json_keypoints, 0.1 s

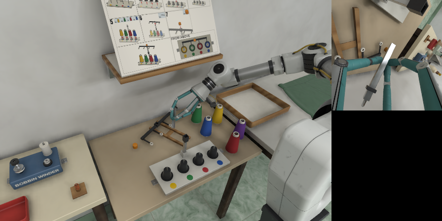R 568 11 144, 6 76 -65, 2 65 76, 5, tips 0 -16 198, 3 4 199, -4 3 198. Camera -61 409 787, 68 -38 -63, -48 -88 2
{"arm": {"points": [560.5, -80.0, 221.9, 567.6, 3.0, 134.7, 568.1, 19.1, 153.5], "thumb": [0.0, -15.8, 198.1], "index": [3.4, 3.7, 198.5], "middle": [-4.2, 3.4, 198.3]}}

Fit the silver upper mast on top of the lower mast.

{"arm": {"points": [526.5, -79.5, 235.6, 538.4, 4.5, 149.2, 528.5, 23.6, 172.2], "thumb": [0.0, -0.6, 193.0], "index": [-15.8, -9.4, 188.4], "middle": [14.9, -8.7, 188.2]}}
